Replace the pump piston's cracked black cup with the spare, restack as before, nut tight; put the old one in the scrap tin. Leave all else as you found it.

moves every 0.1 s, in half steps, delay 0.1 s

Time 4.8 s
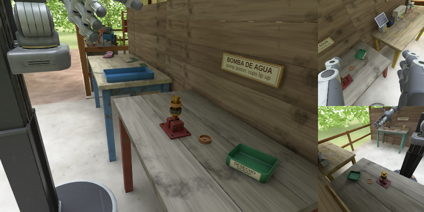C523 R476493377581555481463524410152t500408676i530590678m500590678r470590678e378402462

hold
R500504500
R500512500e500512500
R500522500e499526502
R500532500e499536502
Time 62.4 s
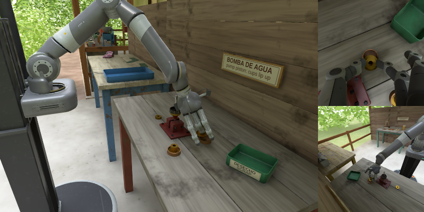C523 R550608444547588496492500400023t500475675i530594676m500521678r470597675e451482483

R499504502
R498502499
hold
hold
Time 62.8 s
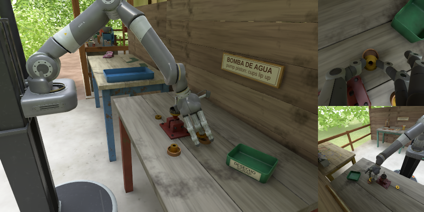C523 R549609444547588496492500400023t500475675i530594676m500521678r470595676e452483482

hold
R509500501
R519502500
R521504501498500499500
R516504500
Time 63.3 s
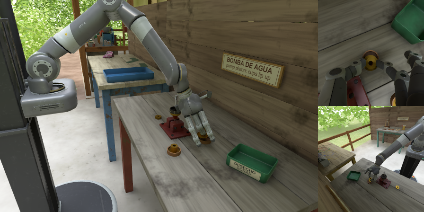C523 R552610444547588496492500400023t500475675i530594676m500521678r470595676e453484483

R512504500498500499500
R505504499
R503506499
R500506500
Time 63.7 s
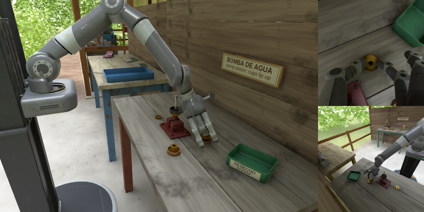C523 R554611444547588495492498400023t500475675i530594676m500521678r470595676e455487484

R500508500
R500510500
R500512500
R500512500
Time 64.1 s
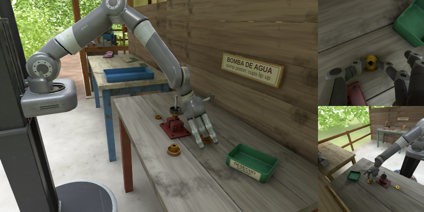C523 R554613444547588495492498400023t500475675i530594676m500521678r470595676e455488483

R500510500
R499506502
R497502501
R498500499
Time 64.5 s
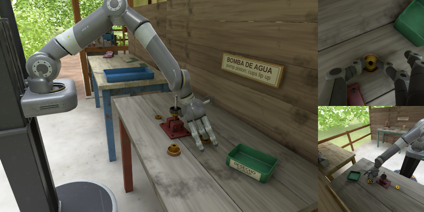C523 R555616444548588495492498400023t500475675i530594676m500521678r470595676e456489482

hold
hold
R500500500499502502500t500505499m500493498
Rt500499500m500499500
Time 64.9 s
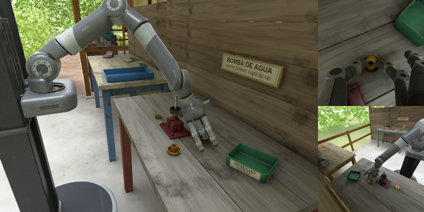C523 R554616444547588495491498400023t500475675i530594676m500521678r470595676e457489482

R499500502500502500500t500498500m500501500
R500496500t500497500m500502500
R500478500t500496500m500504500
R496454502t500492500i500509496m500508500r500508496
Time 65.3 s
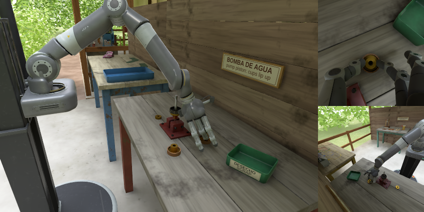C523 R555615444547588494490498401028t500473676i530594676m500524678r470595676e456489483

R481434512501496498500t500485500i500516492m500516500r500517491
R466426521499494497500t500485500i500521488m500516500r500517490e446444512
R451426531499492497500t500489500i500519488r500516489e434436511
R440432541501492498500i500514490r500514490e426432506
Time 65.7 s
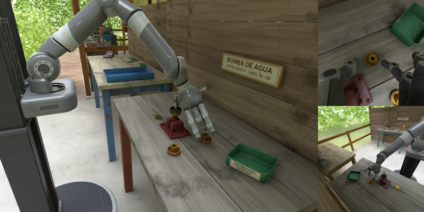C523 R549600448549587495493498400057t500459676i530613666m500540678r470611667e448480485

R433438544502492497500i500508493r500510492e422434501
R431444544502490497500r500506495e418438497
R426452548501490498500i500503497e415444493
R426462548501492498500e417450489
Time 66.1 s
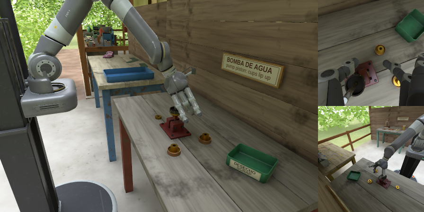C523 R535587458552585500500500400063t500456676i530620661m500542678r470621660e431465485

R436480543501494498500i500505496r500505496e434464485
R450500533500494500500i500505496e459476482
R470526522i500503497r500503497
R487544511500498500500
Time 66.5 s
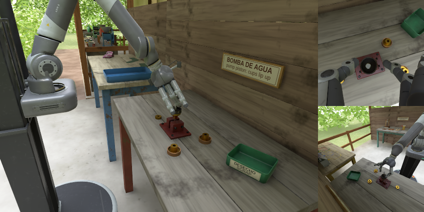C523 R522584466553585502505500400064t500455676i530624658m500542678r470624657e416457482

R496546502i500502498
R497536498
R498524499
R500516500
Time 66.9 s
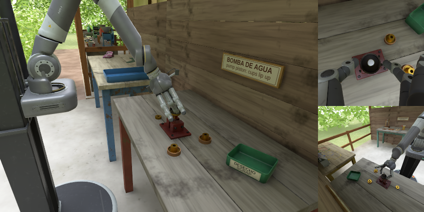C523 R521593467553585502505500400064t500455676i530623659m500542678r470625657e421458477

hold
hold
hold
hold
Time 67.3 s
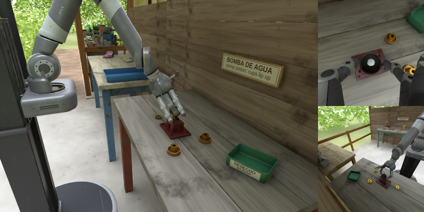C523 R521594467553585502505500400064t500455676i530623658m500542678r470625657e423459477

Rt500504500i500502498m500496500
Rt500505500m500495500
Rt500505500m500495500
Rt500505500i500502498m500495500
R500500500t500500499m500495500
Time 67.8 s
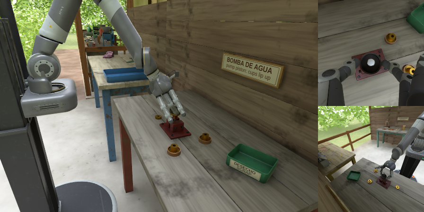C523 R521594467553585503505500400056t500459676i530622659m500538678r470625657e423458477

Rt500502499i500502498m500496499r500499501
Rt500505499i500498501m500493498r500493506
Ri500495504
R500496500t500506499i500494505r500492506
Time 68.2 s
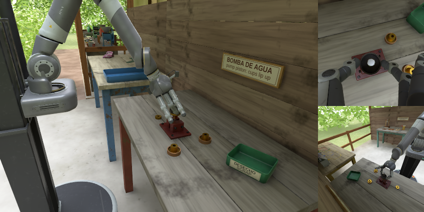C523 R521594467553585502505500400053t500460676i530618663m500536678r470621660e423459477

R500476500i500496503m500494499r500492506e481494507
R500454500r500492506e466488517
R499440502i500498501r500492505
R499434502i500498501r500492505
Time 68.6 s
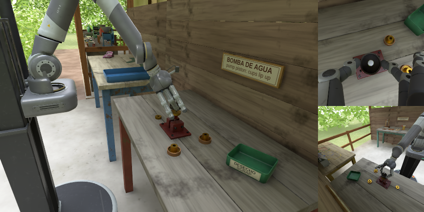C523 R521587467553585503505500400052t500460675i530612667m500536678r470612667e419457478

R498432499i500496502r500492505
R501430498i500495503r500492504
R512444488i500494503
R527464474i500494503
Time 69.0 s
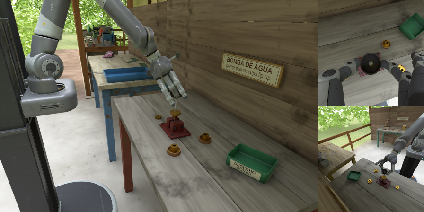C523 R521572467553585503505500400052t500461675i530607670m500536678r470601673e408454482

R548484459
R564500445500502500500i500496502
R570512435
R572516432
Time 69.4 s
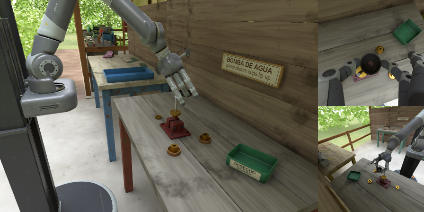C523 R532569456553585502504500400052t500461675i530601673m500536678r470600674e415456482

R572520432
R574524433501502498500
R574526433
R573528434
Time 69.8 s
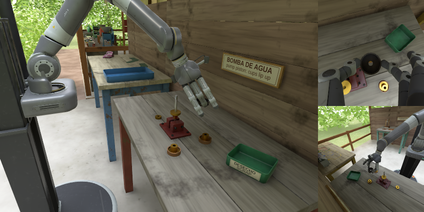C523 R548574441552585502503500400052t500461675i530600674m500536678r470600674e433465479

R573528434499502497500
R573530434499504497500
R572532436
R572536436
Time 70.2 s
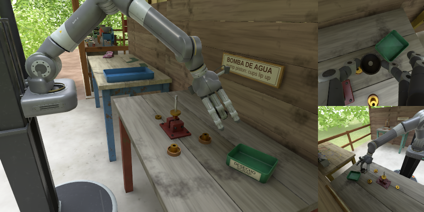C523 R564581427552585501502500400052t500461675i530600674m500536678r470600674e450478473

R570538435501502498500
R570538435
R571540438499502497500
R568544438
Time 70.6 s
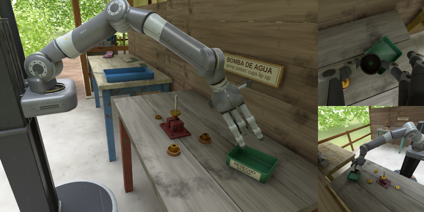C523 R580589412552585501501501400052t500461675i530600674m500536678r470600674e463495462

R560548448499502497500
R550548456
R534542471499502497500
R518534485
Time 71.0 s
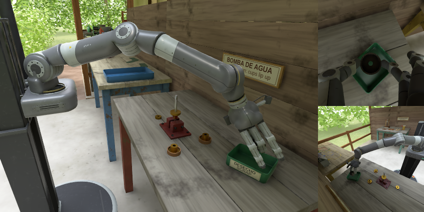C523 R592600401552586500500500400052t500461675i530600674m500536678r470600674e472515450

R508522498
R503516499
R500508500
hold
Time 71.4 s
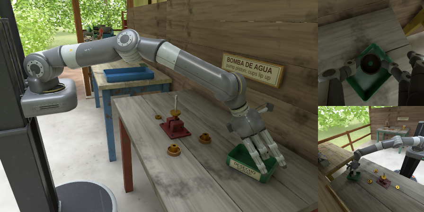C523 R593605400552585500499500400052t500461675i530600674m500536678r470600674e473521447

hold
hold
R501520498
R501538498
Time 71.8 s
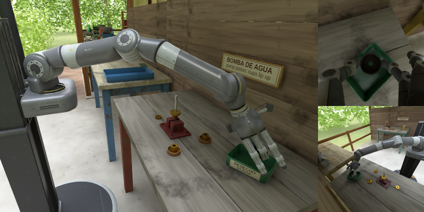C523 R593605400553585500499500400052t500461675i530600674m500536678r470600674e473521447

R501550498
R502548501
R500540500
R500532500
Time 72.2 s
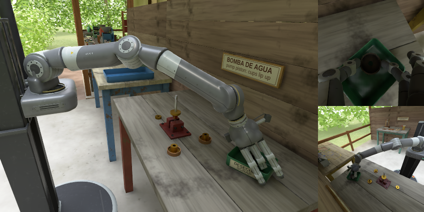C523 R594616400553585500499500400052t500461675i530600674m500536678r470600674e474527446

R500516500
hold
hold
hold
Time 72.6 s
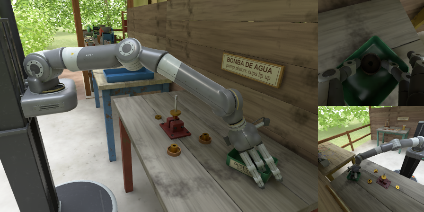C523 R594618400553585499500499400052t500461675i530600674m500536678r470601673e475529445

R498504499503502499500t500502500m500497500
Rt500499500m500499500r500501500
R498504499503502499500t500498500m500501500r500501500
R498500499t500498500m500502500r500499500
R500480500502502501500r500499500
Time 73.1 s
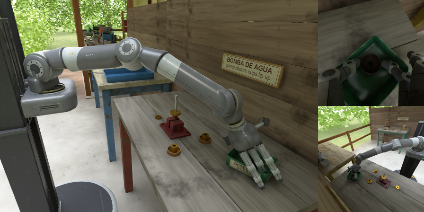C523 R594619400553585499499499400054t500459675i530600674m500537678r470602673e475529446

R500456500t500499500
R498440503i500503498m500502500r500503499e497470512
R494438506i500513492r500512494
R483446520502502501500i500518489r500514491
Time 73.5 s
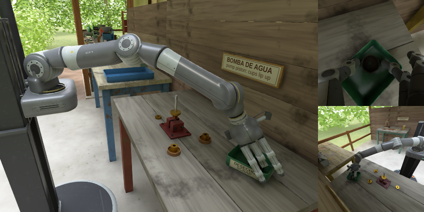C523 R593611400553585499498500400057t500458675i530601673m500538678r470602672e474524447

R466456536i500517489r500515489
R451466557499502502500i500511492r500512491
R441474570500502504500i500507494r500508494
R435484575500502504500r500505496
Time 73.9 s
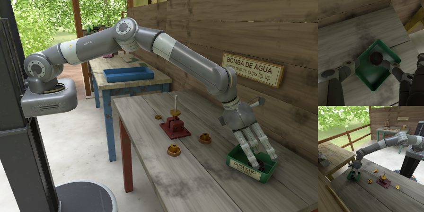C523 R587601408553585498496500400058t500458675i530620661m500540678r470620661e470509457

R434492574500504504500
R433500576
R434504574501502505500e464454560
R435512573501502505500e465462558
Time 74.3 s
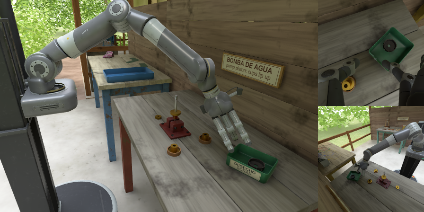C523 R572598424551586497494500400058t500458675i530624657m500540678r470624657e462493471

R437518572500502504500e465466549
R444526562500502504500e472476539
R455532550500502504500e481488528
R473532533500502504500
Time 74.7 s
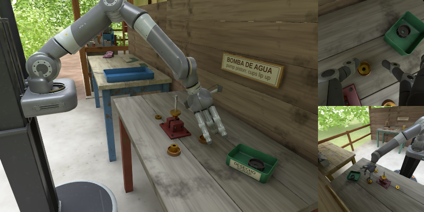C523 R558602439549587496492500400058t500458675i530624657m500540678r470624657e454485481

R486528515
R495522504
R499514502
hold
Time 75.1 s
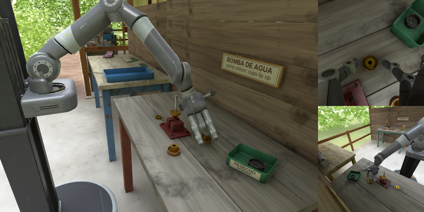C523 R554608444547588496491500400058t500458675i530624657m500540678r470624657e454486483

R500500500
hold
hold
R500518500t500497500m500503500
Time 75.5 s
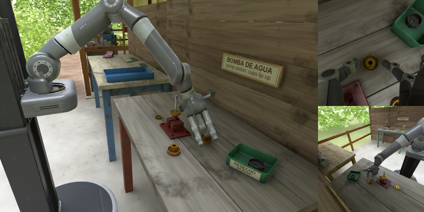C523 R554609444547588496491500400058t500458675i530624657m500540678r470624657e454486483

R498534499
R499540497m500503500
R500538500
R500530500
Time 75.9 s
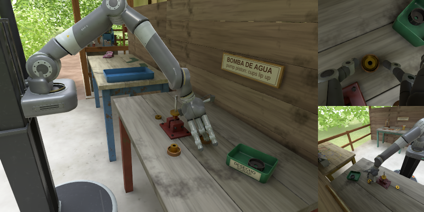C523 R554615444547588496491500400063t500456675i530624657m500542678r470624657e456488482

R500522500
R498512499
hold
hold
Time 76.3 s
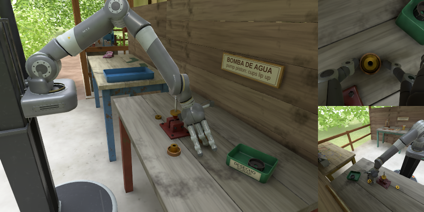C523 R554620444547588496491500400064t500455675i530624657m500543678r470624657e458491480

R500500500t500505500m500495500
hold
hold
Rt500500501m500495500
Rt500499500m500495500
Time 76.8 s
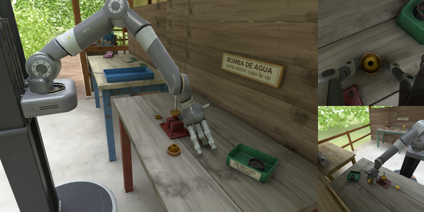C523 R554620444547588496491500400056t500459676i530624657m500538678r470624657e458491480

Rt500500501m500499500
Rt500504499i500499501m500497499r500499501
Rt500508499i500493506m500493498r500494505
R500488500m500490498r500493506
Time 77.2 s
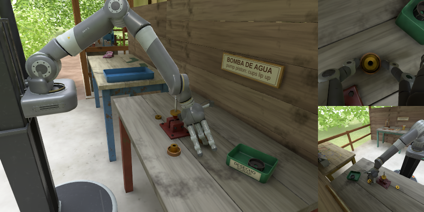C523 R554620444547588496491500400054t500459676i530624658m500537678r470624658e458491480

R500462500t500508499i500492506m500490498r500492506
R499432502500498500500i500492506r500492506
R493410503500496500500i500492506r500492506
R488400504500496500500i500492505m500489498r500492505
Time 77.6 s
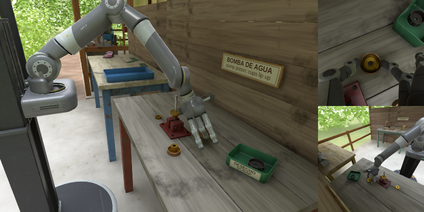C523 R554610444547588497493500400053t500460676i530614666m500536678r470614666e455487482

R479396511500494500500i500492505r500492505
R469400516500494500500i500492505r500492505
R460406520500494500500i500492505r500492505
R449414525i500493504r500492504
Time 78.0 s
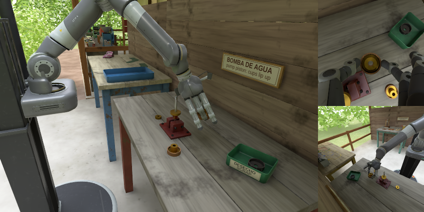C523 R549588447548588498497500400052t500460676i530604672m500536678r470604672e443474484

R438424532501496503500
R428438538501494503500
R418452542500494500500r500497501
R413466543500494500500e406454497
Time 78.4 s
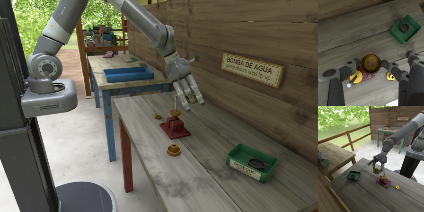C523 R534572454548588500500500400052t500460676i530599675m500536678r470597675e425462485

R411478546499494502500e412462491
R423490542
R438500532501496503500
R456502522
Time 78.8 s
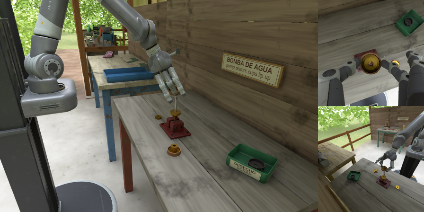C523 R516568463548588502504500400052t500460676i530598675m500536678r470595676e405453482

R473502514
R485502509500498500500
R490502505
hold
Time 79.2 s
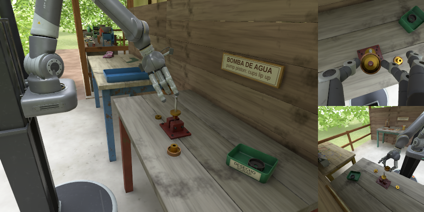C523 R511569466548588503505500400052t500460676i530598675m500536678r470595676e399451479

hold
hold
hold
hold
R515498502
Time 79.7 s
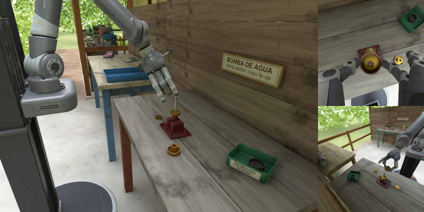C523 R510569466548588503505500400052t500460676i530598675m500536678r470595676e399450479

R531498503
R537502504
R534502502501500503500
R525502501
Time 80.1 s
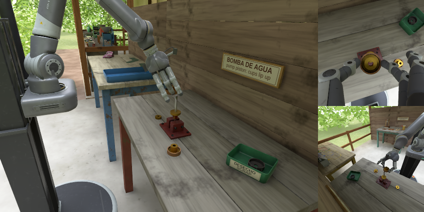C523 R516569467547588503505500400052t500460676i530598675m500536678r470595676e403452482

R521504501
R513504501
R504504500
R500506500
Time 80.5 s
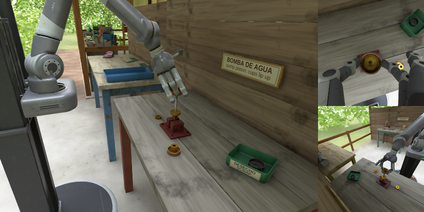C523 R521570467546589503505501400052t500460676i530598675m500536678r470595676e409455485

R500508500
R500508500
R500510500
R498512499
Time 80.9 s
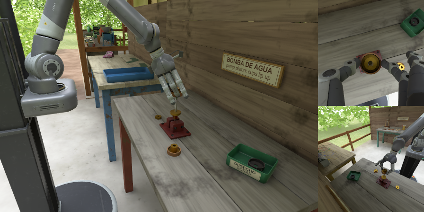C523 R521572467546589503505501400052t500460676i530598675m500536678r470595676e410455486

R498512499
R500508500
hold
hold
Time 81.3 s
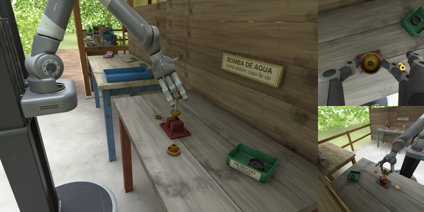C523 R521575467546588503505500400052t500460676i530598675m500536678r470595676e411456486

hold
R498520499
R498542499
R500552500
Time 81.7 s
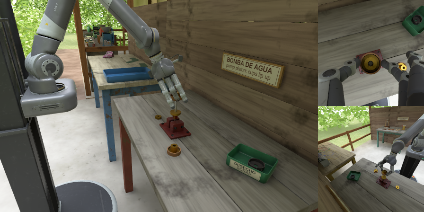C523 R521578467546589503505501400052t500460676i530598675m500536678r470595676e413456486

R500550500
R498548499
R498542499
R500532500
